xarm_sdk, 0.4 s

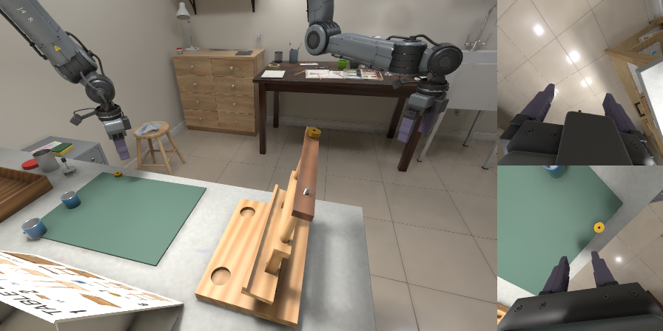R -33 -450 122, -1 -2 -100, -100 -8 1, 42. L 443 337 169, 0 0 -100, 0 -100 0, 94. Base. Camera 776 -413 513, -73 39 -56, 49 87 -4
right.set_servo_cartesian([-32.9, -449.9, 122.2, 179.3, -1.3, -85.3])
right.set_gripper_position(384)
left.set_servo_cartesian([443.1, 336.5, 168.6, 180.0, 0.0, 0.0])
left.set_gripper_position(850)
base.move(0.0, 0.0, 0.0)

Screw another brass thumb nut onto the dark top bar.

right.set_servo_cartesian([-87.5, -491.7, 82.7, 179.9, 0.1, -77.7])
left.set_servo_cartesian([443.6, 336.8, 168.8, 180.0, 0.0, 0.0])
base.move(0.1, 0.1, 0.0)
